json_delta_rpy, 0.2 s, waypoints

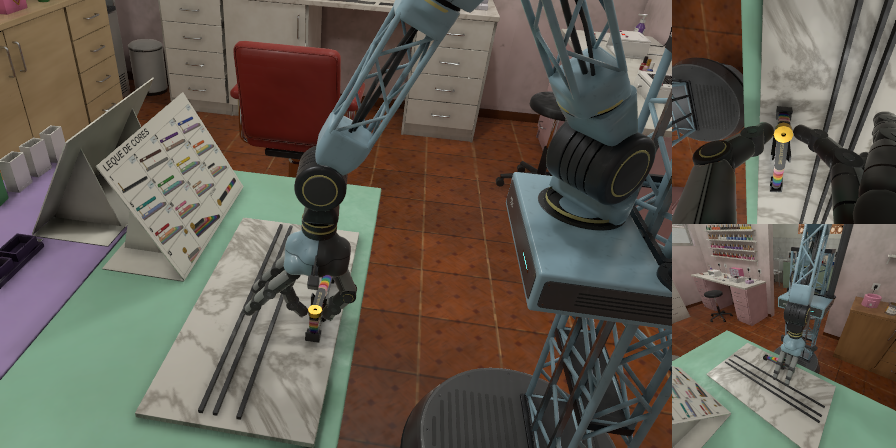R 538 210 87, 1 0 -100, 100 5 1, 26, tips 0 -26 176, 30 117 163, 0 23 178, -30 116 164. Camera 421 944 778, 10 -82 -56, -99 -15 5

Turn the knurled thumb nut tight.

{"arm": {"position": {"x": -0.1, "y": 0.0, "z": 0.6}, "rotation": {"roll": 0.0, "pitch": 0.0, "yaw": 28.0}, "thumb": {"thumb_x": 0.0, "thumb_y": 0.0, "thumb_z": 0.3}, "index": {"index_x": 0.0, "index_y": 1.0, "index_z": -1.0}, "middle": {"middle_x": 0.0, "middle_y": 1.0, "middle_z": 0.0}, "ring": {"ring_x": 0.0, "ring_y": 1.0, "ring_z": -1.0}}}
